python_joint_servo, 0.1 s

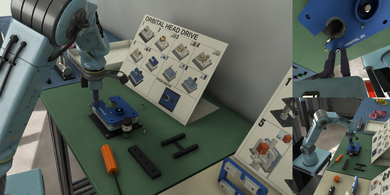R joints 4 26 58 115 -45 63 -118, 385 272 74, 0 0 -100, -20 -98 0, 16. Torso joints 423. Base. Camera 221 -458 542, 36 77 -52, 92 -40 5
arm.servo_j([0.075, 0.460, 1.008, 1.999, -0.783, 1.099, -2.052])
arm.gripper.move(0.016)
torso.move(0.423)
base.move(0.000, 0.000, 0.000)

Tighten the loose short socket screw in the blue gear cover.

arm.servo_j([0.113, 0.510, 1.074, 2.000, -0.857, 1.119, -2.372])
